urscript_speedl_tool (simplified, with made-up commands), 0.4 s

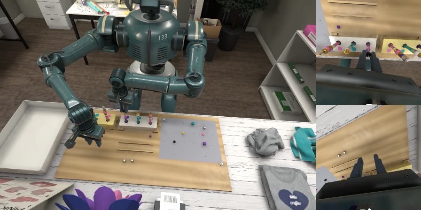R -250 706 362, 0 100 0, -97 0 23, 32. L -143 694 535, 0 100 0, -97 0 24, 14. Base. Camera 1647, 3 77 64, 100 -3 0

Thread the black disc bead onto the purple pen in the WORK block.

right: speedl(in_tool([0.000, 0.000, 0.000, 0.00, 0.00, 0.00]), a=5)
right: rq_move(180)
left: speedl(in_tool([-0.001, -0.001, 0.077, 0.00, 0.00, 0.00]), a=5)
left: rq_move(233)
set_base([0.000, 0.000, 0.000])
